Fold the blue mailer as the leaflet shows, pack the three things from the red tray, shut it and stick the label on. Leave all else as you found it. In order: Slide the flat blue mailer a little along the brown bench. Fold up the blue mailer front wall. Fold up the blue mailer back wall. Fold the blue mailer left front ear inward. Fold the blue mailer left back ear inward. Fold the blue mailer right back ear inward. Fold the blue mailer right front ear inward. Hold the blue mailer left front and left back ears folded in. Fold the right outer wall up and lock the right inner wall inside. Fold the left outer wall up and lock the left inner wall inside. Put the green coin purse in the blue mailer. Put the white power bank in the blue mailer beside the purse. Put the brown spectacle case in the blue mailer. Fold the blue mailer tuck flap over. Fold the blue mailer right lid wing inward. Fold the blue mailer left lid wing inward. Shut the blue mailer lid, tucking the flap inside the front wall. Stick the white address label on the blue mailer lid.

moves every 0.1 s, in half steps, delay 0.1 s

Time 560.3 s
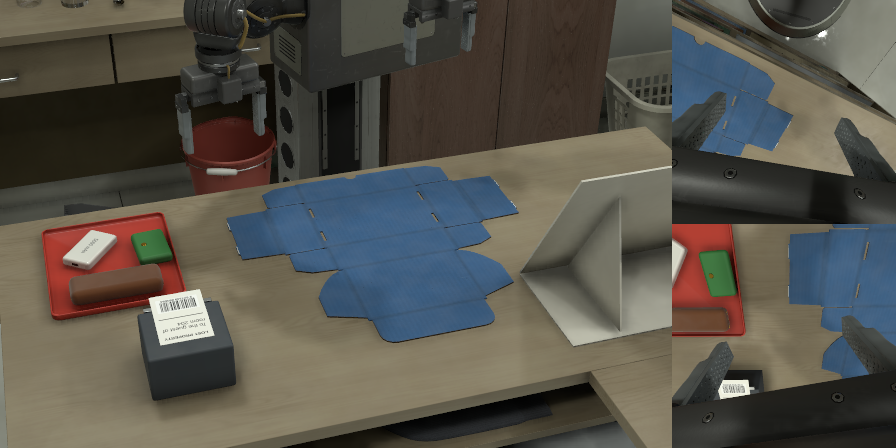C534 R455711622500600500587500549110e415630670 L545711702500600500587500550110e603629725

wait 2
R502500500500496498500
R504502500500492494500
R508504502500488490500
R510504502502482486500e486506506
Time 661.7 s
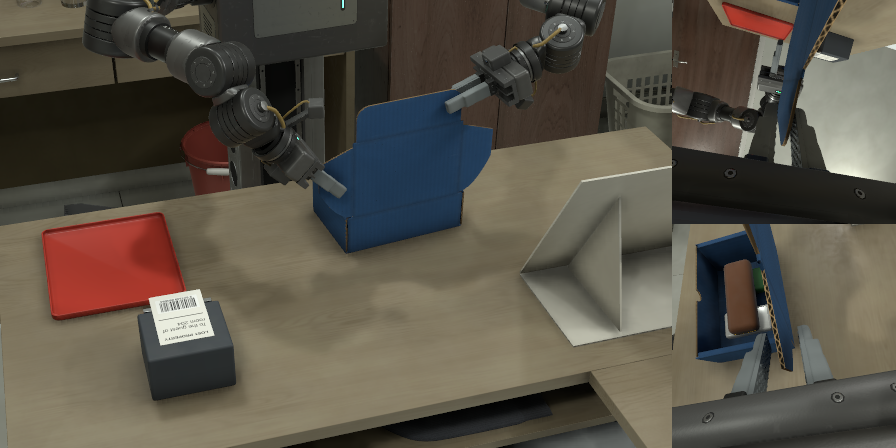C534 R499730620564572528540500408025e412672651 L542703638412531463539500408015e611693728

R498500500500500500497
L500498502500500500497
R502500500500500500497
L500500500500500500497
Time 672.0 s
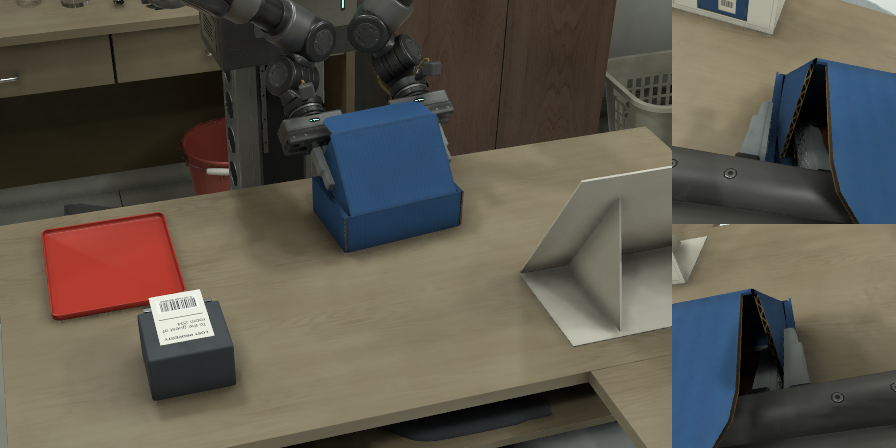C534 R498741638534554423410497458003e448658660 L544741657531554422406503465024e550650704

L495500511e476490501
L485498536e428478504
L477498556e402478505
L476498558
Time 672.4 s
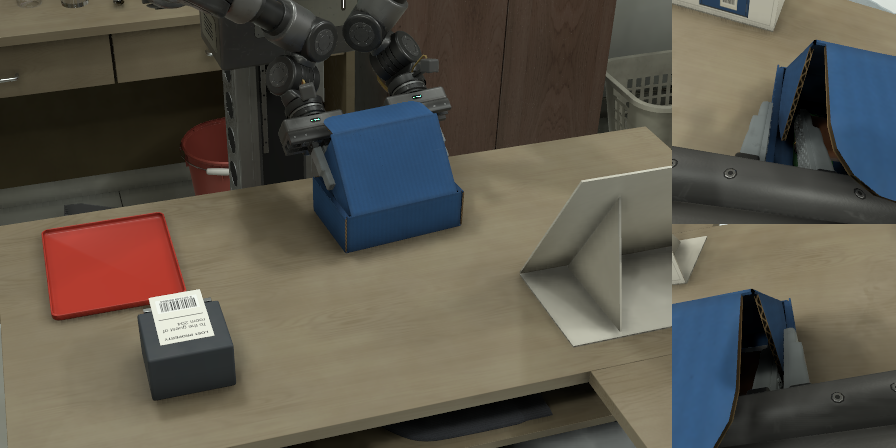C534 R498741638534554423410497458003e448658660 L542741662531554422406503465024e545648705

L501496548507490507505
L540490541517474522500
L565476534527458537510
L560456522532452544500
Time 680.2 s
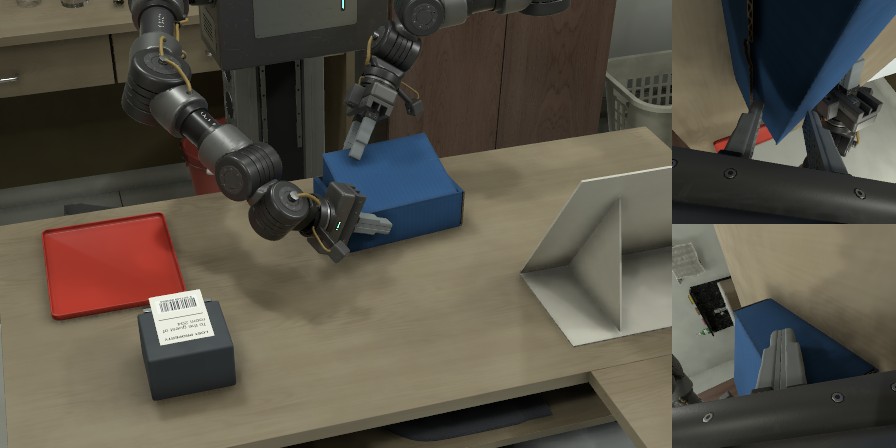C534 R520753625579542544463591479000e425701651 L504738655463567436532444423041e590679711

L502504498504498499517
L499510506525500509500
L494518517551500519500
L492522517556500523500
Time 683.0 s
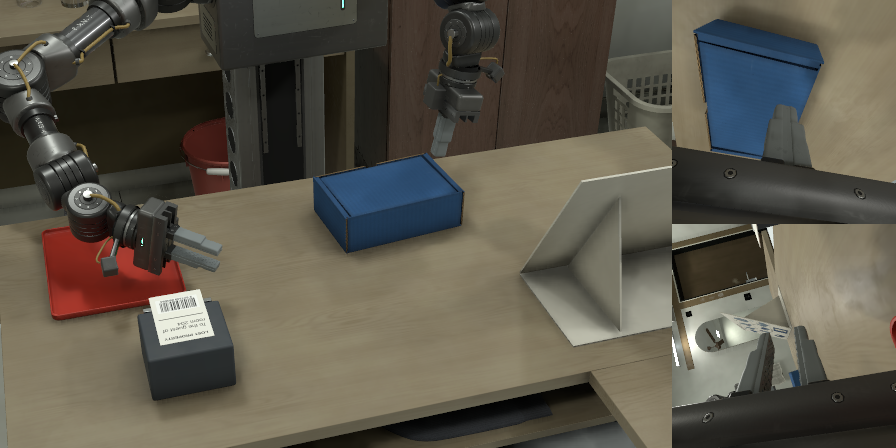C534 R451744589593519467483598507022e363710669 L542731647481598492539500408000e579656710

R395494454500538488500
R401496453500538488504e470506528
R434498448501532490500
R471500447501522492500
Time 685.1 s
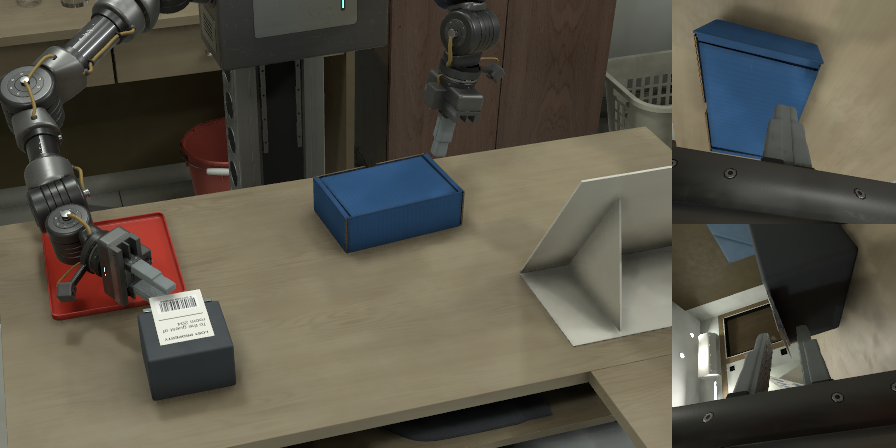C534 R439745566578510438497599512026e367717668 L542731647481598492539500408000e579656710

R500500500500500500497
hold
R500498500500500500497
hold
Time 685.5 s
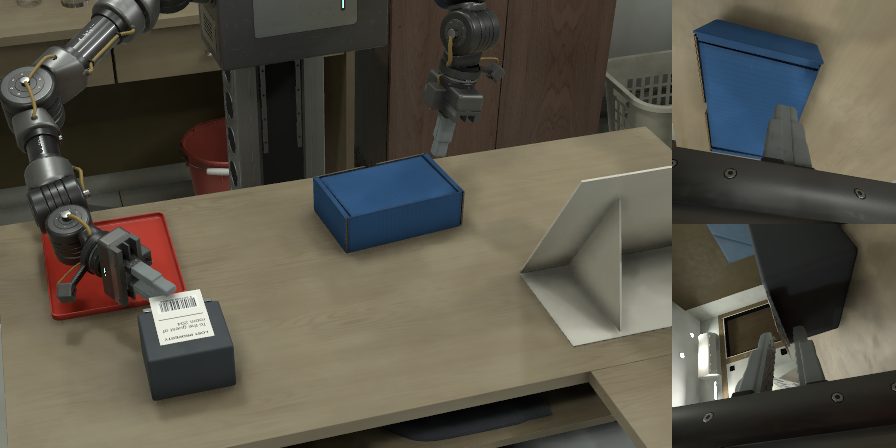C534 R439745566578510438497599512020e367717668 L542731647481598492539500408000e579656710

R500498502500500500497
hold
R500500500500500500497
hold
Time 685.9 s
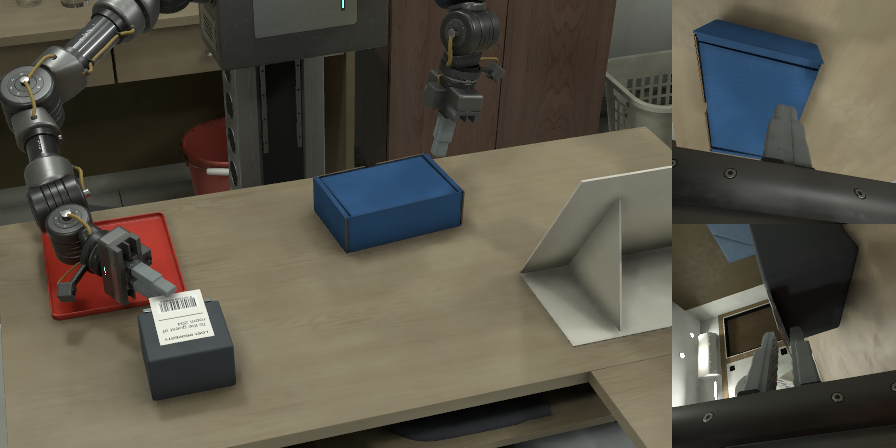C534 R439745566578510438497599512014e367717668 L542731647481598492539500408000e579656710

R500500500500500500497
hold
R500500502500500500497
R500500500
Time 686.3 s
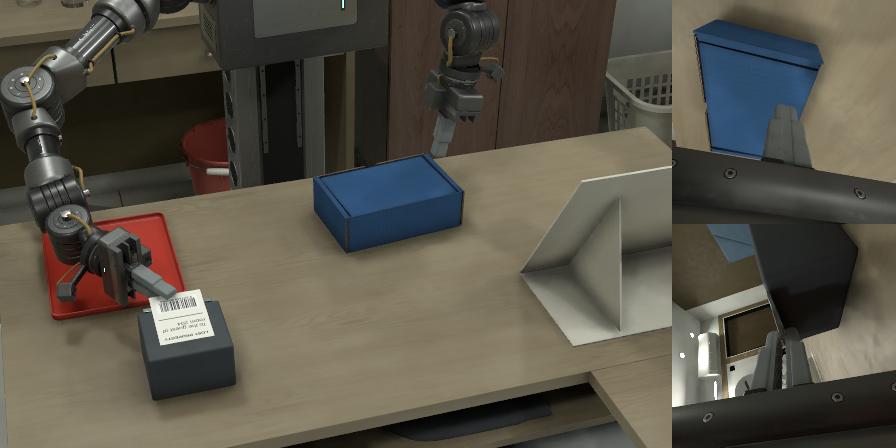C534 R439745566578510438497599512006e367717668 L542731647481598492539500408000e579656710

hold
R500506500
R500498500
R500486500
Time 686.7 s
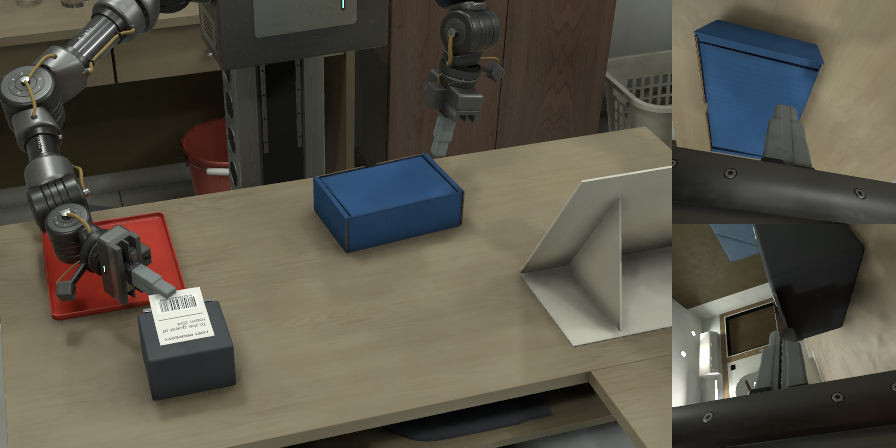C534 R439744566578509438497599510000e367717668 L542731647481598492539500408000e579656710

R500460498
R501436496
R500430500
R501442504
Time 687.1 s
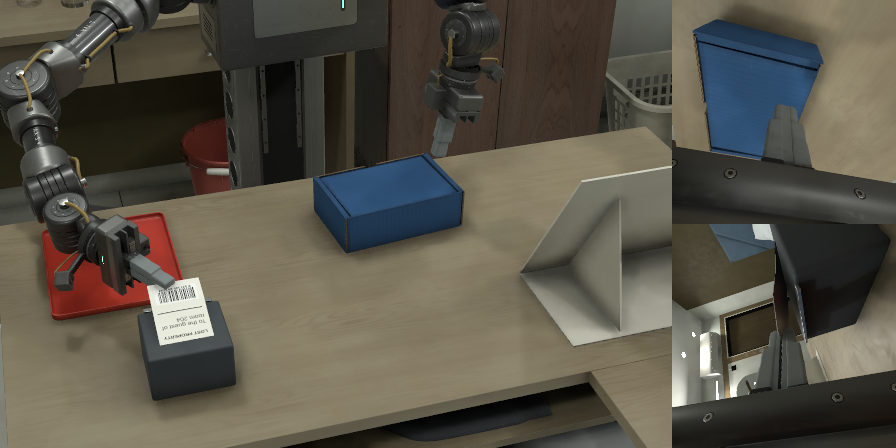C534 R439737565578510438497599512000e365713668 L542731647481598492539500408000e579656710

R498464502
R500486502
hold
hold
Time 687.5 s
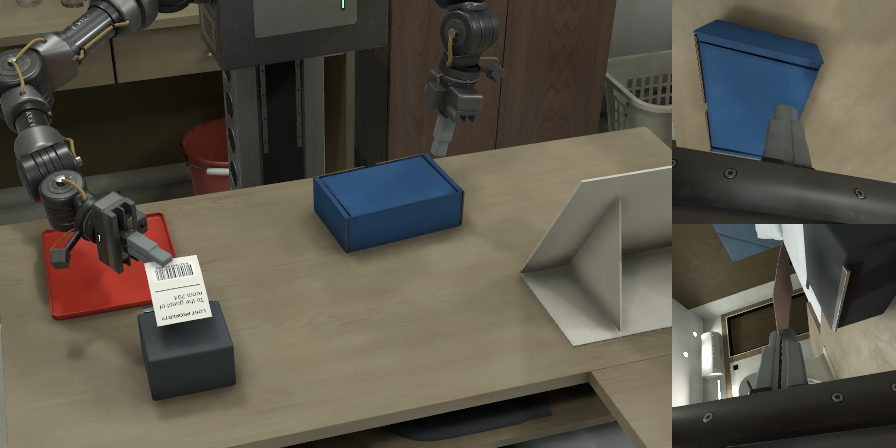C534 R439729566578510438497599512000e363709669 L542731647481598492539500408000e579656710

hold
R527500537500498500500
R556500573e472490518
R573500595502496500500e469492522
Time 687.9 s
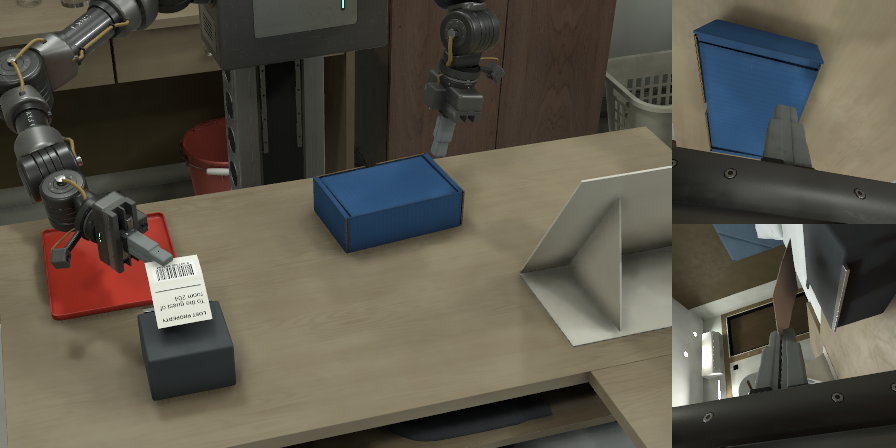C534 R440729568578510438497599512000e362709669 L542731647481598492539500408000e579656710

R571498595502496500500
R572502595
R569500594500496502500
R571502595500494502500
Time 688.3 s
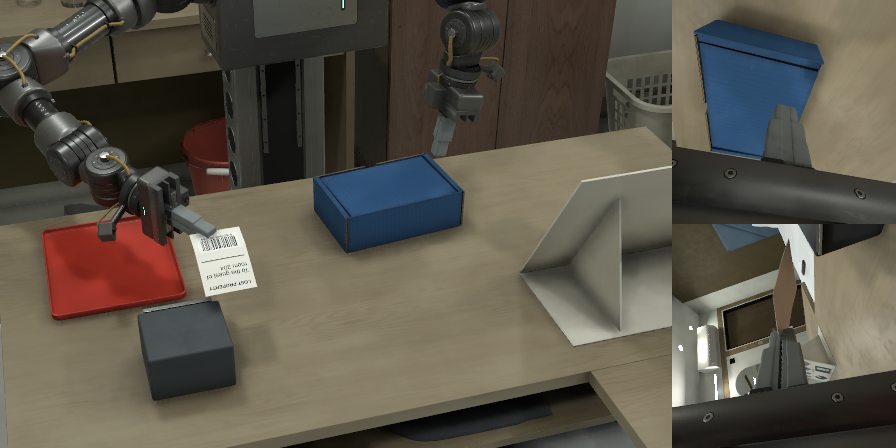C534 R455729587579511440496599513000e357708673 L542731647481598492539500408000e579656710

R571500593
R571500595502496500500
R571500593502496500500
R571500595e520514487
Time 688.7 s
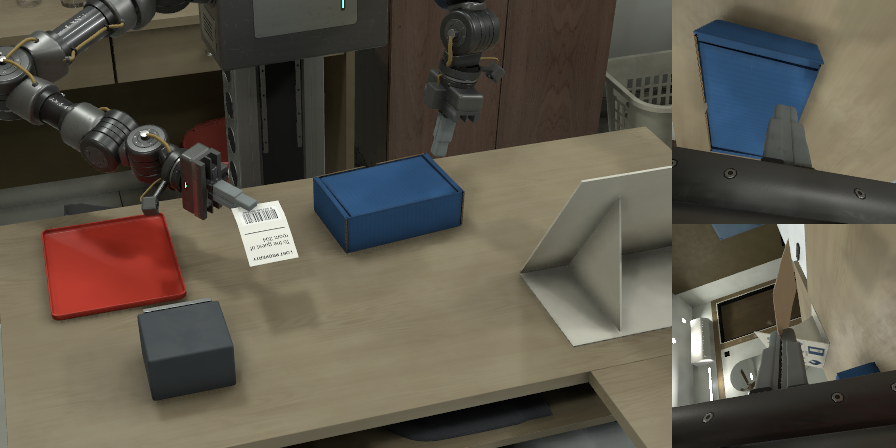C534 R468730606581512442495599513000e357711674 L542731647481598492539500408000e579656710

R571500595500496500500
R571500593500494500500
R571502593502494500500
R571500591502496500500
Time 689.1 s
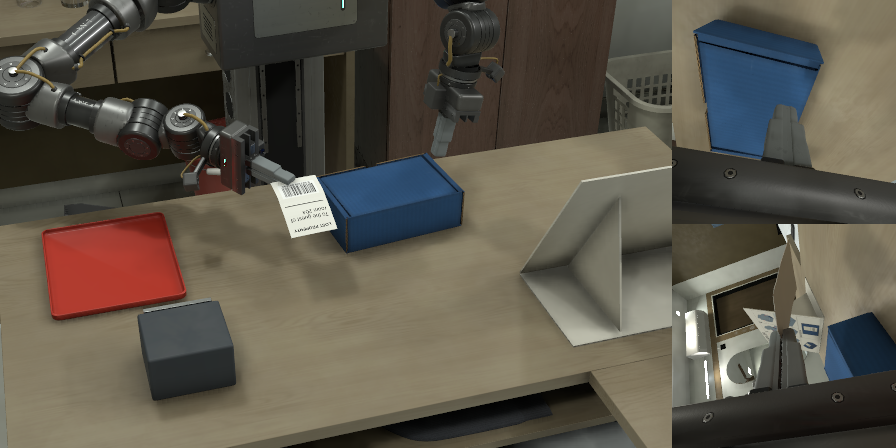C534 R483730625582512444495599513000e362715671 L542731647481598492539500408000e579656710

R571500593502496500500
R571502591500496500500e570554480
R570508585500496500500e579564487
R579522574e594584497
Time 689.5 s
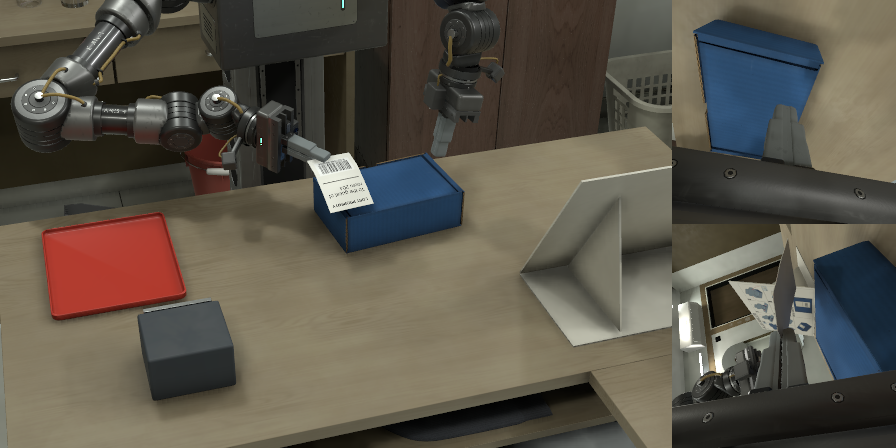C534 R497730643584513447494599514000e374724667 L542731647481598492539500408000e579656710

R579538558e597598515 L494500497
R553548537e566584525 L464508485
R519548520 L428514472
R497536508 L402518465
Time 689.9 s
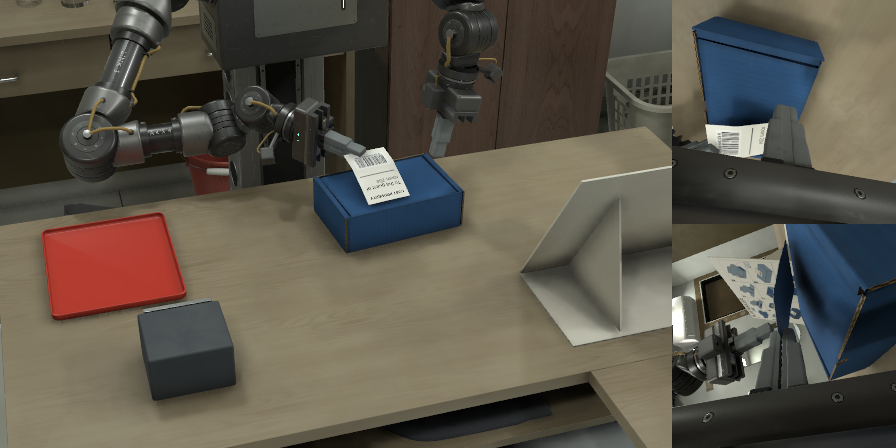C534 R511736655584513448494599514000e391741669 L540731646481598492539500408000e577657709

R492524503500500500512 L402522463
R498512502 L419542469
L444558477
L470546488
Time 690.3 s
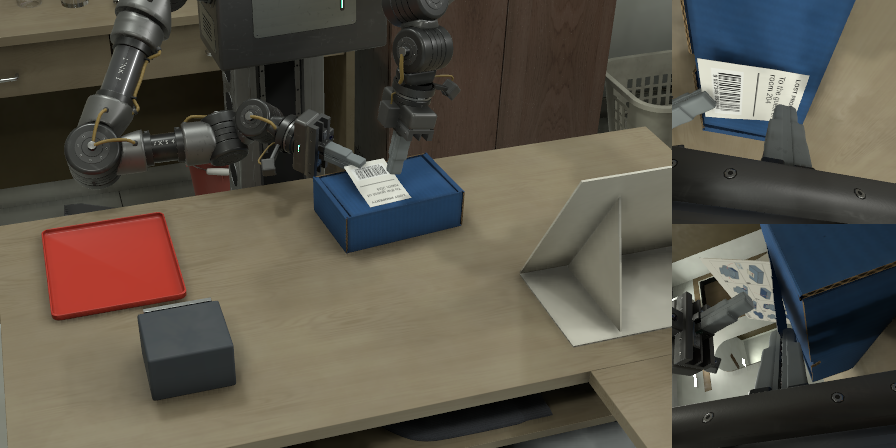C534 R510742656584513448494599514006e390746673 L521736639481598492538500408000e560662702

hold
hold
L500498500
hold
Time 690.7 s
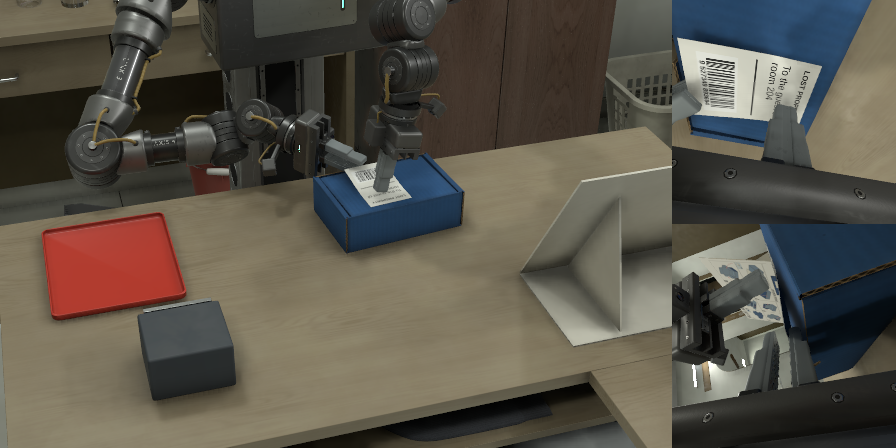C534 R511742656584513448494599514012e390746673 L517742637481598492539500408000e556666700

hold
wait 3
L502498502
hold
L502500500
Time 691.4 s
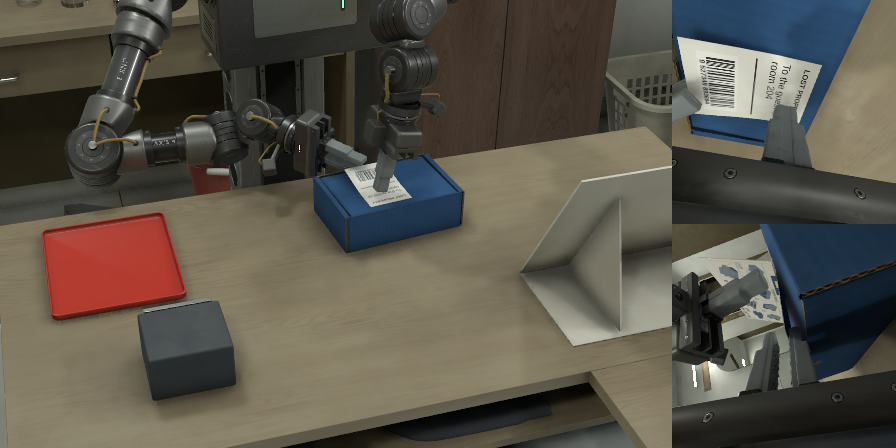C534 R511742657584513448494599514012e390746673 L517742637481598492539500408000e556666700

hold
hold
hold
L500510500
L500520500
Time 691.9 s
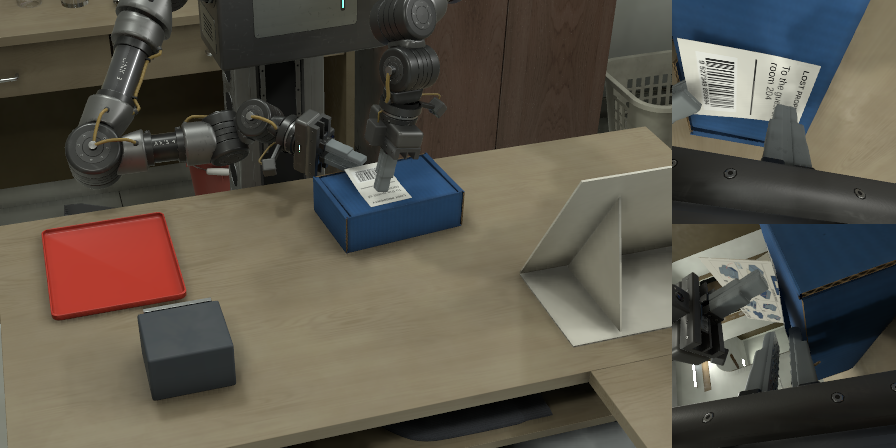C534 R511742657584513448494599514012e390746673 L517742637481598492539500408000e556666700

L500524500
L502520500
hold
L500508502
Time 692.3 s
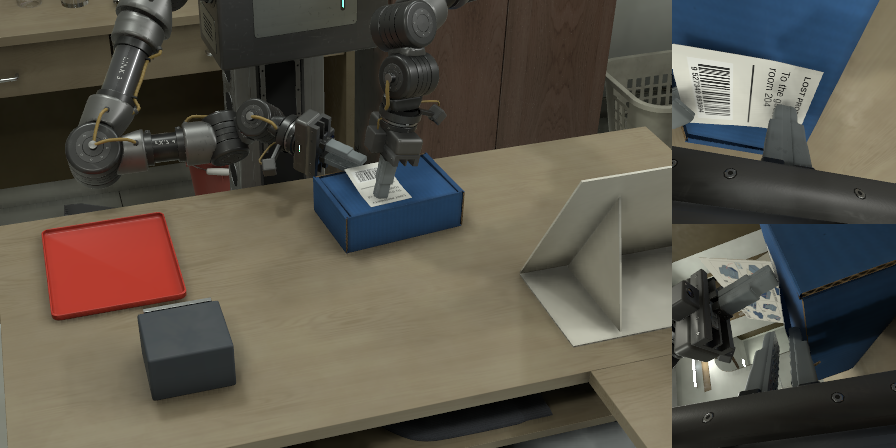C534 R511742657584513448494599514012e390746673 L517745637481598491539499408000e557668699

L499498506
L496486515
L488484532
L482492545e530484510
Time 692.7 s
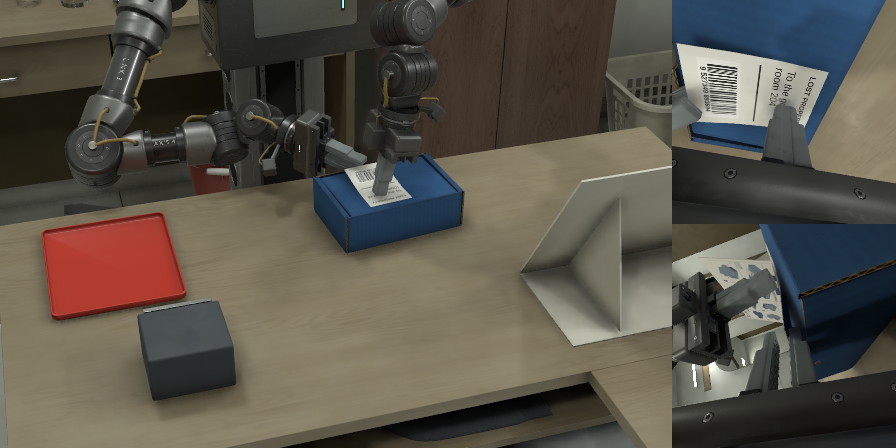C534 R511742657584513448494599514012e390746673 L517744639481598492539500408000e558667700

L483506539
L491514521
L497518508
L500516502
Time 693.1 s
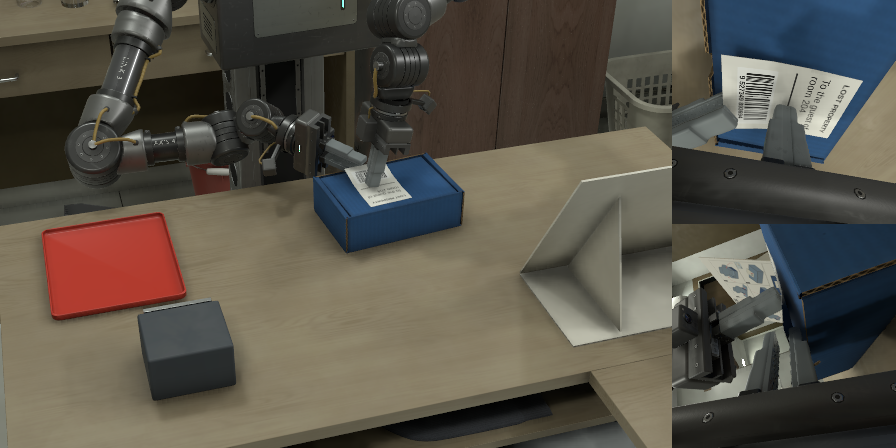C534 R511742657584513448494599514012e390746673 L514745646481598491539500408000e563666701

hold
R496502503
R480502515500492500500
R455502524500484500500
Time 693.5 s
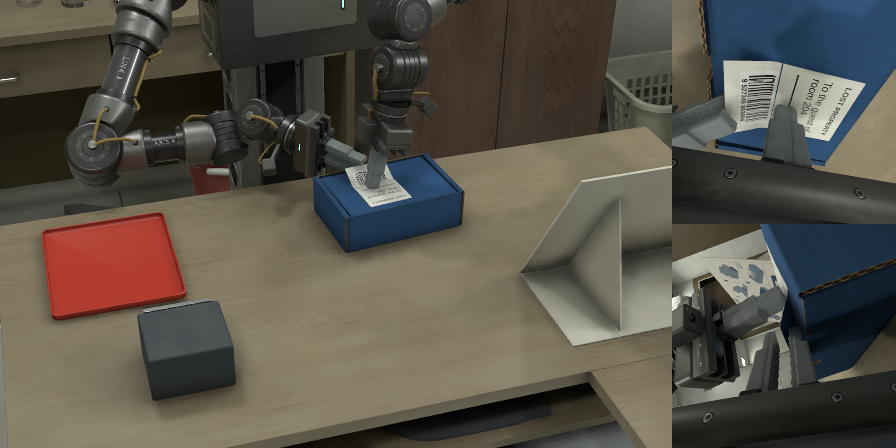C534 R510742657585513448494599514012e390746673 L514746646481598491539499408000e563667701

R426502518500476500500
R410494504500472500500 L500506500
R399488485500470502500 L499494504
R396478474502470502518 L496480513
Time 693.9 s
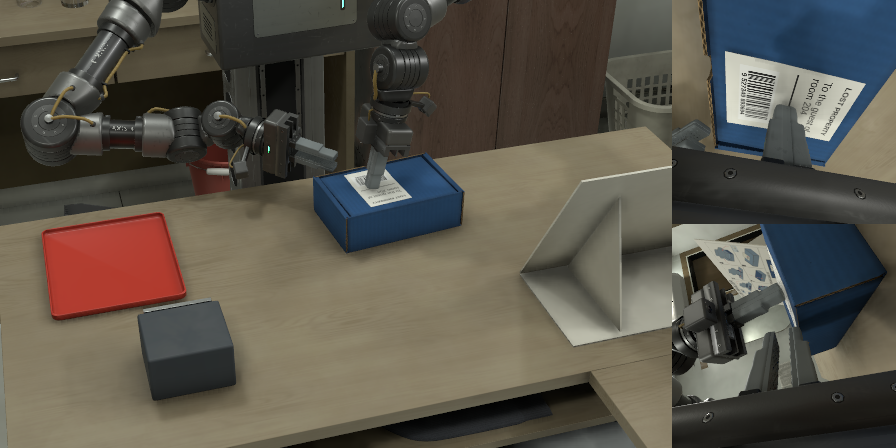C534 R496741660592512462492599513012e372734674 L514746646481598491539499408000e563667701

R396466466502470500500 L486478534
R400460461500472500540 L479488551
R408458458500476500500 L482506545
R415460455500478500540 L493518521
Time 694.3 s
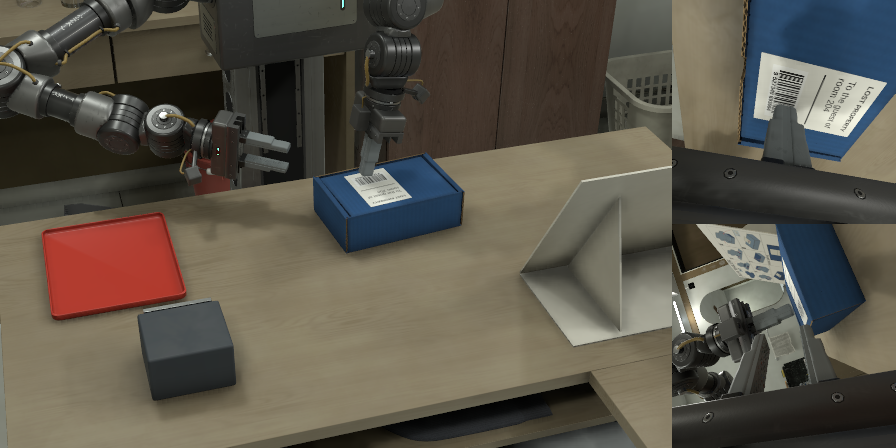C534 R476735653597513481489599511039e350713681 L511743653481598491539499408000e566665702

R432466463500482500500 L499522504
R448472471500488500519 L500520500
R470482484500494500500 L500512502
R485490492 L500508502
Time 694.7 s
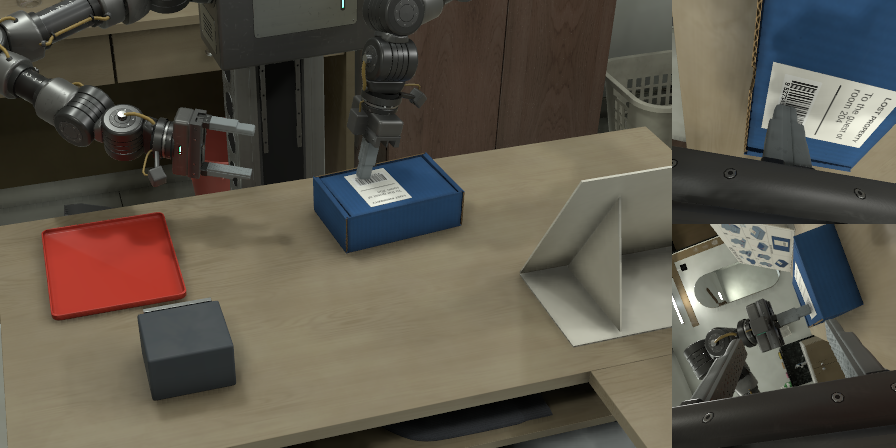C534 R463729646599513491488599510080e343704687 L510746654481598491539499408000e567667702

R495498497
hold
hold
hold
L511472507502500500510
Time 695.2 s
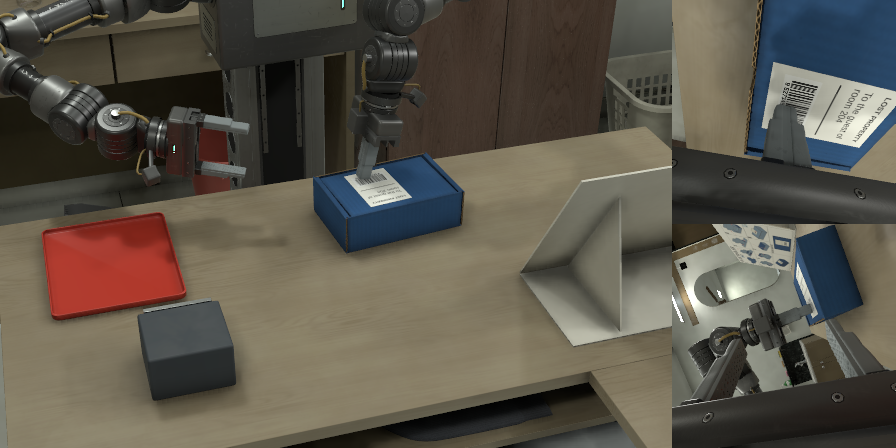C534 R461728645599513492488599510080e342703688 L510746654481598491539499408000e567667702

L524438511502500500520
L543426516
L558444526500500500540e549458534
Re502492498 L571460531e562466540
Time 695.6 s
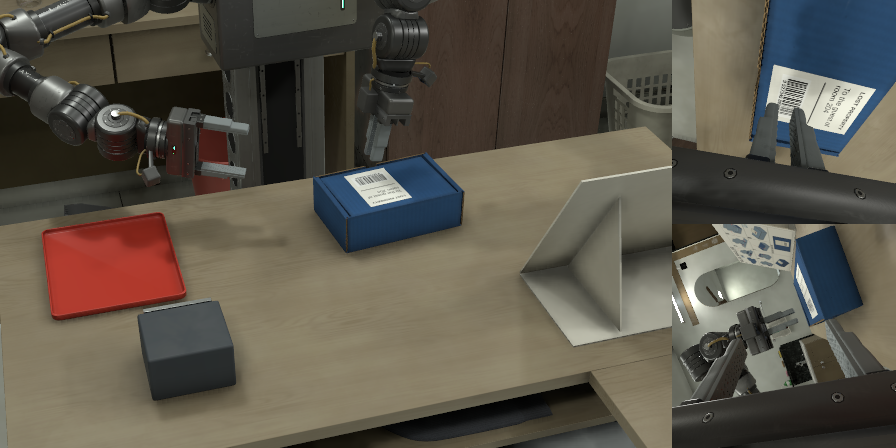C534 R461728645599513491488599510080e342703688 L516736657481598492539500408020e571661705

L581466531500500500532e563456548
L583468535e566460554
L584466537502500500526e564468554
L584466537e562478554
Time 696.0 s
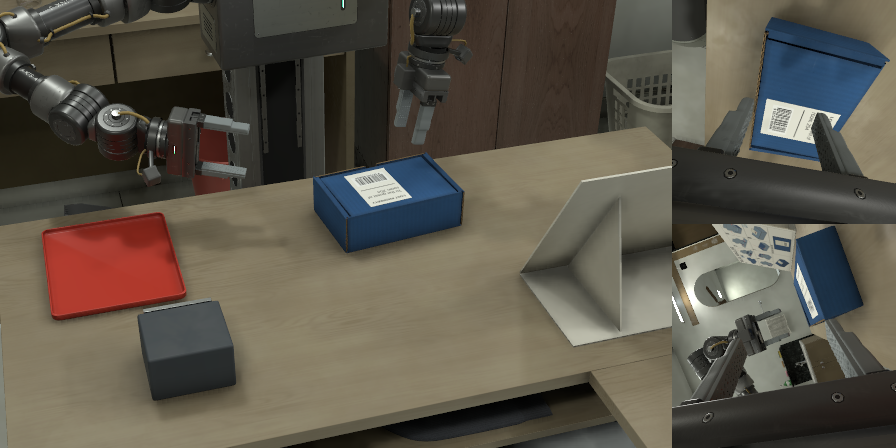C534 R461728645599513492488599510080e342701688 L532729663481598491539499408067e584653715

L579466532
L551480521
L521492509
hold
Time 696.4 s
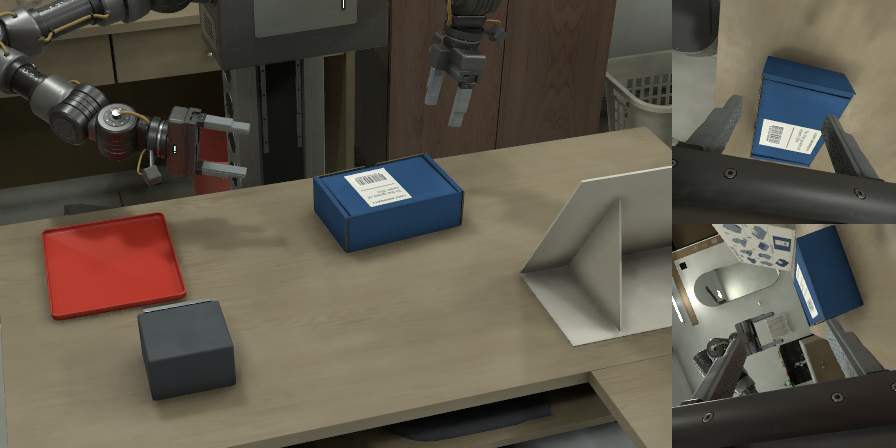C534 R462728645599513491488599510080e342702688 L545723669481598492539500408080e595650724

L498500498500500500500
hold
hold
hold
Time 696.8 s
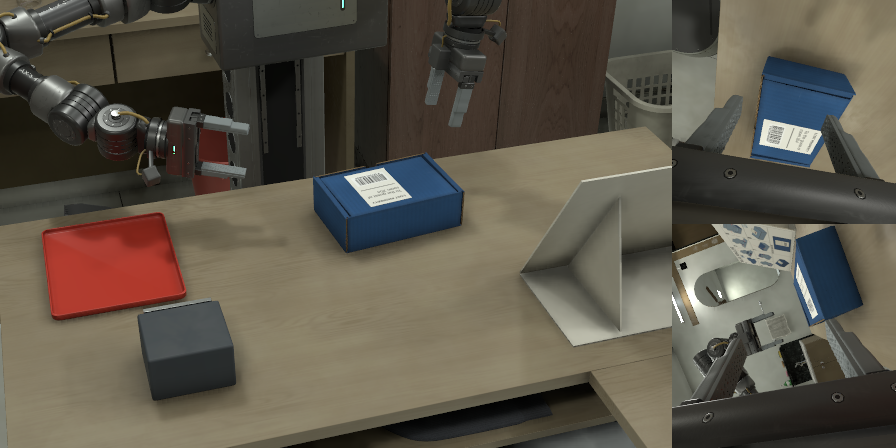C534 R461728645599513491488599510080e342702688 L545723669481598492539500408080e595650724

hold
hold
hold
hold
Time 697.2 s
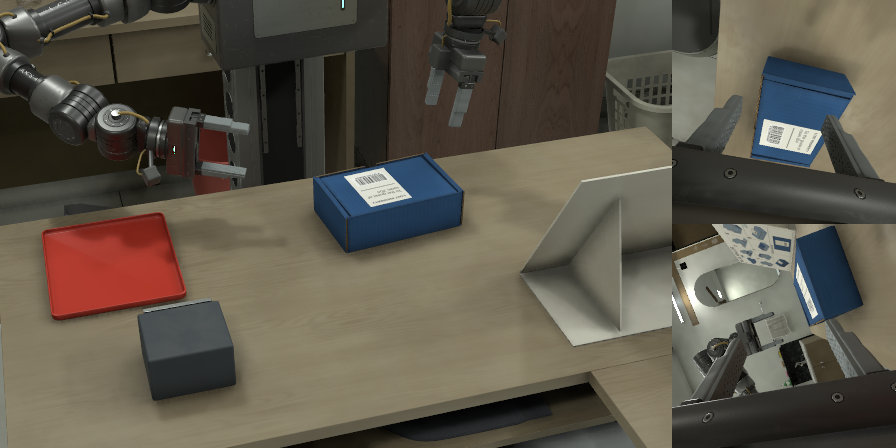C534 R461728645599513491488599510080e342702688 L545723669481598492539500408080e595650724

hold
hold
hold
hold
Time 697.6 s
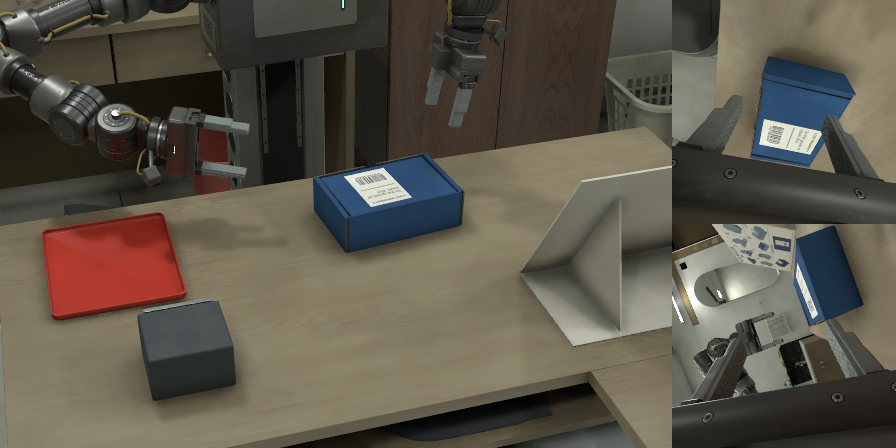C534 R461728645599513491488599510080e342702688 L545723669481598492539500408080e595650724

hold
hold
hold
hold
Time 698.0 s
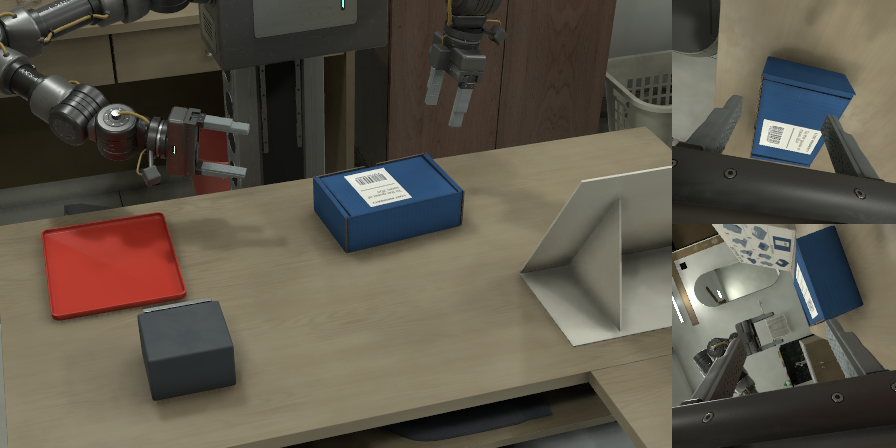C534 R461728645599513491488599510080e342702688 L545723669481598492539500408080e595650724

done
